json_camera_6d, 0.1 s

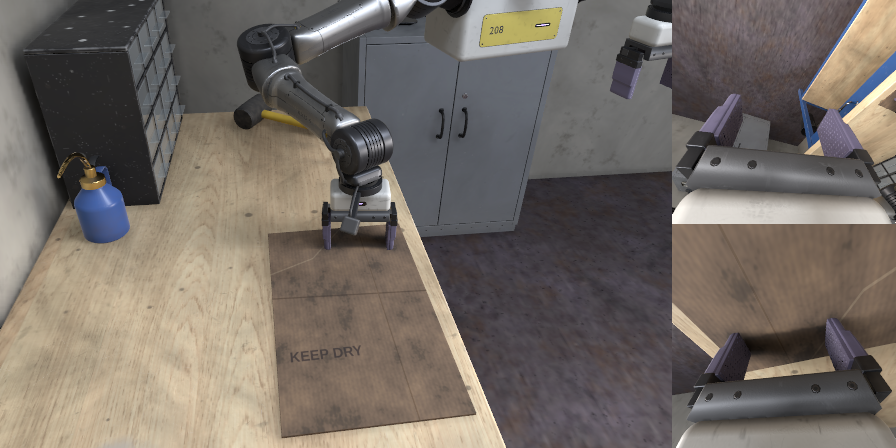R 38 23 942, 0 82 57, -100 0 0, 94. L 503 -226 890, 0 82 57, -94 19 -29, 94. Base. Camera 573, 0 -82 -57
{"right": {"position": [0.038, 0.023, 0.942], "rotation": [0.002, 0.572, -0.821, -1.000, -0.002, -0.004], "gripper": 0.094}, "left": {"position": [0.503, -0.226, 0.890], "rotation": [0.345, 0.538, -0.769, -0.938, 0.195, -0.285], "gripper": 0.094}, "base": [0.000, 0.000, 0.000]}

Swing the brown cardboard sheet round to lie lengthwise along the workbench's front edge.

{"right": {"position": [0.045, 0.028, 0.942], "rotation": [-0.024, 0.571, -0.820, -1.000, -0.017, 0.017], "gripper": 0.094}, "left": {"position": [0.503, -0.226, 0.890], "rotation": [0.345, 0.539, -0.769, -0.939, 0.194, -0.285], "gripper": 0.094}, "base": [0.000, 0.000, 0.000]}
